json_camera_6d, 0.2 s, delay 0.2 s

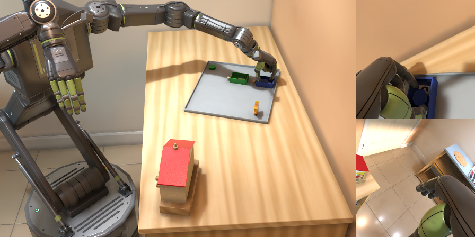R -271 -58 1147, 4 79 61, 43 54 -73, 96, tips 15 -12 123, 21 106 124, 4 106 125, -13 107 122, -28 104 102. L 357 -162 1780, 5 80 60, -96 20 -19, 21, tips 15 -22 124, 15 -71 125, 7 -45 63, -11 -42 56, -22 -42 51. Base. Camera 1000, -4 -79 -61
{"right": {"position": [-0.271, -0.058, 1.147], "rotation": [0.904, -0.288, 0.316, 0.426, 0.541, -0.726], "gripper": 0.096, "thumb": [0.015, -0.012, 0.123], "index": [0.021, 0.106, 0.124], "middle": [0.004, 0.106, 0.125], "ring": [-0.013, 0.107, 0.122], "little": [-0.028, 0.104, 0.102]}, "left": {"position": [0.357, -0.162, 1.780], "rotation": [0.270, 0.572, -0.775, -0.962, 0.199, -0.187], "gripper": 0.021, "thumb": [0.015, -0.022, 0.124], "index": [0.015, -0.071, 0.125], "middle": [0.007, -0.045, 0.063], "ring": [-0.011, -0.042, 0.056], "little": [-0.022, -0.042, 0.051]}, "base": [0.000, 0.000, 0.000]}

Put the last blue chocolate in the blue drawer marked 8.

{"right": {"position": [-0.272, -0.059, 1.147], "rotation": [0.904, -0.289, 0.315, 0.426, 0.541, -0.725], "gripper": 0.096, "thumb": [0.015, -0.012, 0.123], "index": [0.021, 0.106, 0.124], "middle": [0.004, 0.106, 0.125], "ring": [-0.013, 0.107, 0.122], "little": [-0.028, 0.104, 0.102]}, "left": {"position": [0.353, -0.184, 1.772], "rotation": [-0.005, 0.678, -0.735, -0.992, 0.091, 0.091], "gripper": 0.038, "thumb": [0.015, -0.011, 0.125], "index": [0.015, -0.083, 0.125], "middle": [0.007, -0.044, 0.072], "ring": [-0.010, -0.040, 0.062], "little": [-0.021, -0.039, 0.056]}, "base": [0.000, 0.000, 0.000]}
